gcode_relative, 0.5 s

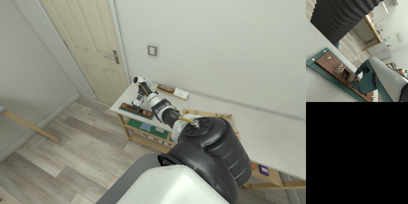R 499 -347 49, 23 10 -97, -38 92 1, 8, tips 16 30 124, 16 62 126, 7 45 63, -10 43 56, -22 42 51. Base. Head -46 48. Camera 50 -61 720, 46 -47 -75, -72 -70 0

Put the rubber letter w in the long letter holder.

G91 G1 X0.8 Y-0.1 Z-4.2 A-0.1 B-0.1 C0.0 S0.0
M100 (thumb) -1.4 -10.2 3.0
M100 (index) -1.6 10.4 3.3
